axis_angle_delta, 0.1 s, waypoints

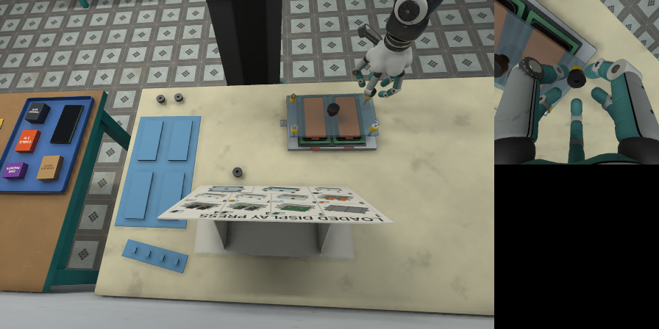R 420 395 105, 0 -1 -100, 31 95 0, 44, tips 0 -30 146, 29 -9 147, 18 24 146, -18 24 147, -29 -10 146. Base. Camera 930 109 739, -39 -10 -92, -3 99 -10

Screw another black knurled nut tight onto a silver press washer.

position: 0.2 -0.3 0.2; rotation: 0.03 -0.06 -1.00 0.2; gripper: 4.6; thumb: 0.0 -0.2 0.0; index: 0.1 0.0 0.0; middle: 0.1 0.2 0.0; ring: -0.1 0.1 0.0; little: -0.1 -0.1 0.0
base: 0.0 0.0 0.0
